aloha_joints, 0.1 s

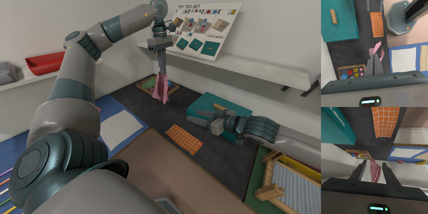R joints 80 27 -87 123 -130 40 37, 525 150 975, 24 83 -50, -96 29 0, 60. L joints 114 58 -91 92 -69 104 -57, 578 391 1121, -1 -14 -99, -100 8 0, 2. Torso joints 646. Base. Head 38 42. Camera 121 53 1377, 58 46 -67, 62 -79 0
[1.996, 1.015, -1.595, 1.606, -1.202, 1.820, -0.988, 0.02, 1.391, 0.468, -1.526, 2.152, -2.275, 0.690, 0.647, 0.47, 0.646, 0.000, 0.000, 0.000, 0.663, 0.734]

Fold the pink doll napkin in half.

[1.996, 1.015, -1.595, 1.606, -1.202, 1.820, -0.990, 0.00, 1.391, 0.456, -1.524, 2.146, -2.278, 0.695, 0.651, 0.47, 0.646, 0.000, 0.000, 0.000, 0.662, 0.734]
